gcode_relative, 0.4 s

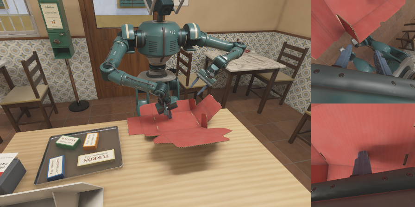R 442 -24 876, -17 30 -94, 2 -95 -31, 0. L 345 158 985, -9 -56 -83, -66 -59 47, 52. Base. Camera 1209 -271 1474, -83 17 -54, 20 98 1

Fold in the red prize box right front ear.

T2 G91 G1 X-2.6 Y-37.4 Z-8.8 A11.2 B-9.6 C-21.9 S52.3
